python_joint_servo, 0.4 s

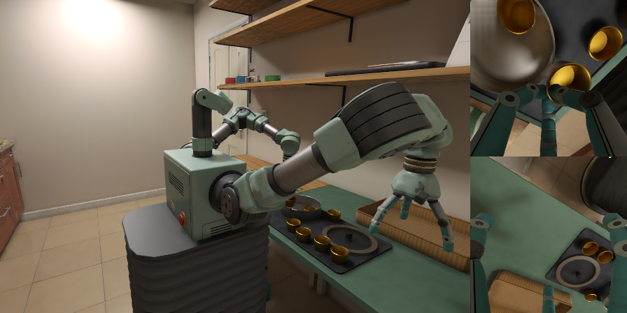R joints -5 129 4 106 -81 93 77, 368 -451 235, 0 0 -100, 0 100 0, 142, tips 0 -82 147, 71 41 147, -71 41 147. L joints 120 19 -118 105 -88 80 -64, 457 62 122, 0 0 -100, -43 -90 0, 0, tips 0 9 147, 6 -4 146, -6 -4 145. Torso joints 260. Base. Camera -269 -699 546, 49 84 -24, 86 -51 1
right.servo_j([-0.093, 2.247, 0.076, 1.848, -1.412, 1.631, 1.351])
right.gripper.move(0.142)
right.move_thumb(0.000, -0.082, 0.147)
right.move_index(0.071, 0.041, 0.147)
right.move_middle(-0.071, 0.041, 0.147)
left.servo_j([2.101, 0.324, -2.059, 1.825, -1.533, 1.400, -1.124])
left.gripper.move(0.000)
left.move_thumb(0.000, 0.009, 0.147)
left.move_index(0.006, -0.004, 0.146)
left.move_middle(-0.006, -0.004, 0.145)
torso.move(0.260)
base.move(0.000, 0.000, 0.000)

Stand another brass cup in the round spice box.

left.servo_j([2.078, 0.296, -2.064, 1.714, -1.522, 1.433, -1.439])
left.move_thumb(0.000, -0.004, 0.140)
left.move_index(-0.002, 0.006, 0.140)
left.move_middle(0.002, 0.005, 0.139)
